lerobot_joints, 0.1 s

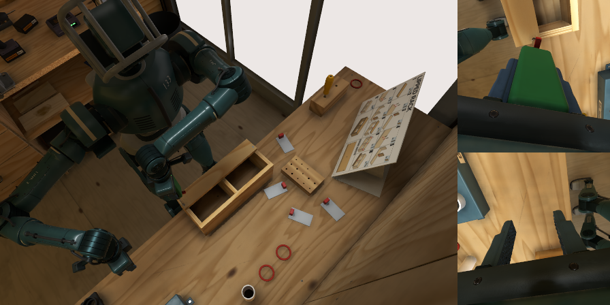R joints 80 78 -73 114 90 -98 -53, 385 -375 219, 0 -2 -100, -100 3 0, 50. L joints 112 -10 -95 86 -68 85 -25, 333 -137 276, 2 2 -100, 88 -48 0, 42. Torso joints 442. Base. Camera 765 -205 1147, -40 28 -87, 69 72 -8
{"right_j1.pos": 79.5, "right_j2.pos": 78.1, "right_j3.pos": -72.8, "right_j4.pos": 113.7, "right_j5.pos": 90.2, "right_j6.pos": -97.9, "right_j7.pos": -53.1, "right_grip.pos": 46, "left_j1.pos": 112.2, "left_j2.pos": -9.8, "left_j3.pos": -94.8, "left_j4.pos": 85.9, "left_j5.pos": -68.1, "left_j6.pos": 84.8, "left_j7.pos": -25.4, "left_grip.pos": 38, "t1.pos": 442.3, "forward.pos": 0.0, "left.pos": 0.0, "turn_left.pos": 0.0}

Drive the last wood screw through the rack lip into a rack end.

{"right_j1.pos": 79.5, "right_j2.pos": 78.0, "right_j3.pos": -72.8, "right_j4.pos": 113.3, "right_j5.pos": 90.2, "right_j6.pos": -98.0, "right_j7.pos": -53.3, "right_grip.pos": 46, "left_j1.pos": 110.8, "left_j2.pos": -9.6, "left_j3.pos": -95.9, "left_j4.pos": 86.4, "left_j5.pos": -69.1, "left_j6.pos": 83.4, "left_j7.pos": -26.3, "left_grip.pos": 29, "t1.pos": 441.5, "forward.pos": 0.0, "left.pos": 0.1, "turn_left.pos": 0.0}
